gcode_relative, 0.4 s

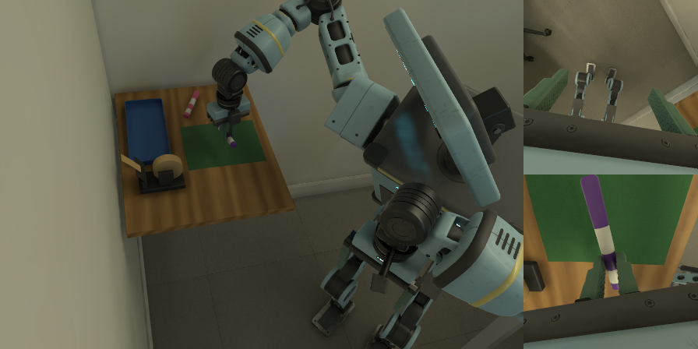R 190 -579 82, -1 1 -100, -95 33 1, 17. L 432 -7 267, 0 0 -100, 0 -100 0, 110. Base. Camera 891 35 963, -55 -37 -74, -64 76 10

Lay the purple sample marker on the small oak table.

T1 G91 G1 X-11.0 Y-20.4 Z-44.0 A-0.5 B-1.0 C-14.0 S11.7
